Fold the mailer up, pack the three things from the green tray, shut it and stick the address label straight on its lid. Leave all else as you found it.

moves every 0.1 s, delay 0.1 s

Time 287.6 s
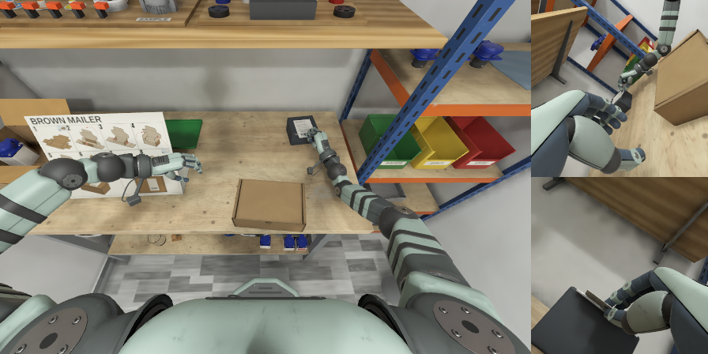C557 R547644399462545581493411546000t513536604i520546606m505548604r492535548e585615291 L443622332535592519419540458039t513486604i518435606m503435606r490434602e376579253 E500556

R508481478e528490487 L515499510498503507500
R507478478 L514501513498503507500
R507476479 L513502514498503507500
R506473480 L514501514498503507500
R504468481 L514501513498503507500
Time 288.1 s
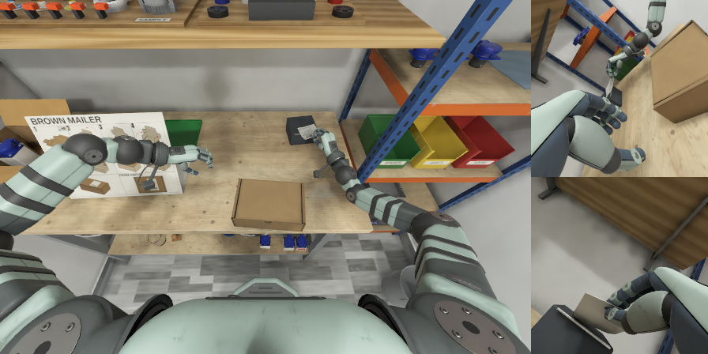C557 R551634388462545581493412546000t512537603i519544606m505547604r492536547e600608285 L450623340524596512412527461039t513486604i518435606m503435606r490434602e381580269 E500556

R501465482500500499500 L514501512498503507500
R489470481 L513500512498503507500
R474478477499500500500e505497496 L513501512497503507500
R463487473 L513501513497503507500
R458493471499501500500 L513501513498503507500
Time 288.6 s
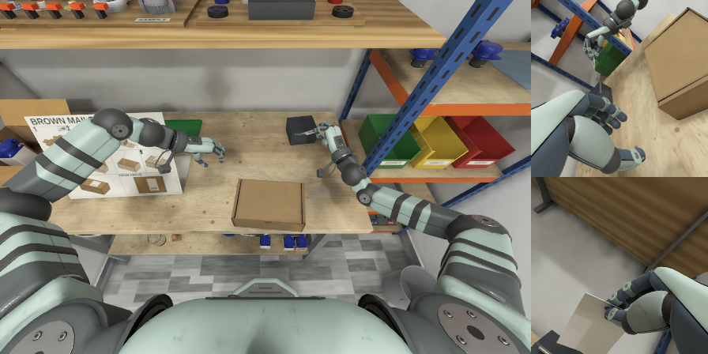C557 R546618378463546581493412547000t512537603i519544606m505547604r492536547e609600280 L457624347512599506407513466039t513486604i518435606m503435606r490434602e390578284 E500556

R455494470498501499500 L514501513498503507500
R455494469498501499500 L514502512498503507500
R455494469499501500500e475522511 L513501512498503507500
R455495469499501500500e469527511 L513501513498502507500
R456495470499501500500e463527512 L514501512498503506500
